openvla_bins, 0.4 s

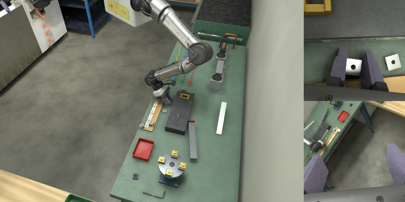R -580 -420 1009, 51 86 1, -85 51 -14, 94. L 100 -3 1396, 56 76 34, -49 63 -61, 24. Base. Camera 1026, -1 -70 -72

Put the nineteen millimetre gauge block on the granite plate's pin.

128 128 128 128 128 128 255 131 110 86 128 122 122 33 128 128 128
